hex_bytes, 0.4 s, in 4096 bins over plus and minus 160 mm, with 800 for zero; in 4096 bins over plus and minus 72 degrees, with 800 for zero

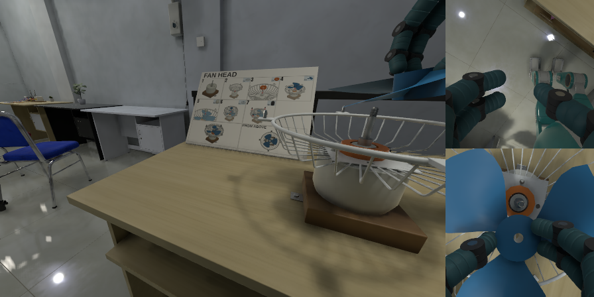R 242 -31 214, -19 97 12, 16 -9 98, 32, tips 0 -28 145, 12 18 146, -12 23 146. L -283 -99 129, 0 100 0, 99 0 13, 25, tips 0 22 145, 12 -21 146, -12 -21 146. Base. Camera 195, 0 34 94, 100 0 0

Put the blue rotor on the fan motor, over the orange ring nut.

88582B8257D18757F7DC7800800800800800800800800800800800800800800800CC2800800800800800800800800800800800800
